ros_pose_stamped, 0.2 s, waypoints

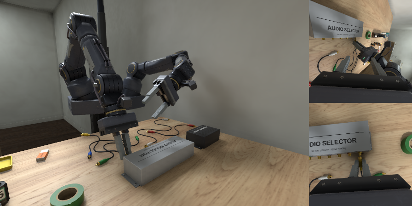R 662 -138 826, 37 6 -93, 16 -99 0, 11. L 624 -24 949, 13 -80 -59, 10 -58 81, 65. Camera 1075 -301 1061, -83 53 -17, 54 84 0
right_pose: {position: {x: 0.6621, y: -0.1378, z: 0.8259}, orientation: {x: -0.978, y: -0.080, z: -0.192, w: 0.015}}
right_gripper: {position: 0.0105}
left_pose: {position: {x: 0.6237, y: -0.0236, z: 0.9488}, orientation: {x: 0.889, y: 0.073, z: 0.036, w: 0.451}}
left_gripper: {position: 0.0646}

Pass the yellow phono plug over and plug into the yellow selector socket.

right_pose: {position: {x: 0.6653, y: -0.1381, z: 0.8265}, orientation: {x: -0.978, y: -0.080, z: -0.192, w: 0.015}}
right_gripper: {position: 0.0001}
left_pose: {position: {x: 0.6237, y: -0.0237, z: 0.9488}, orientation: {x: 0.889, y: 0.073, z: 0.036, w: 0.451}}
